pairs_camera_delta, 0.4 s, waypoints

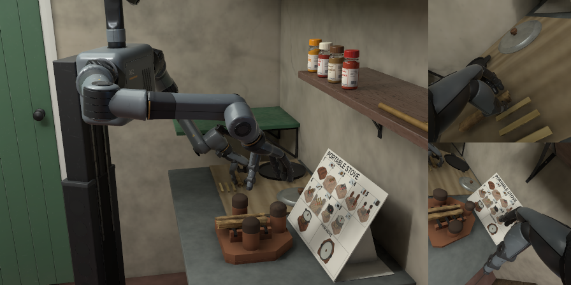R 144 105 1395, 3 95 31, 79 -21 57, 96, tips 17 -13 122, 29 106 123, 6 107 125, -18 107 121. L 113 162 2126, 3 95 31, -99 8 -13, 28, tips 17 -25 123, 26 -69 125, 6 -69 125, -13 -40 67. Base. Camera 845, -3 -95 -31

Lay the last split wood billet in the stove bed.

R: position x=+0 y=+0 z=+0 thumb thumb_x=+0 thumb_y=+0 thumb_z=+0 index index_x=+0 index_y=+0 index_z=+0 middle middle_x=+0 middle_y=+0 middle_z=+0 ring ring_x=+0 ring_y=+0 ring_z=+0 | L: position x=+5 y=+6 z=+2 grip=-1 thumb thumb_x=+0 thumb_y=+1 thumb_z=+0 index index_x=+0 index_y=+0 index_z=+0 middle middle_x=+0 middle_y=+0 middle_z=+0 ring ring_x=+0 ring_y=+0 ring_z=+0 | base forward=+0 left=+0 turn_left=+0.0
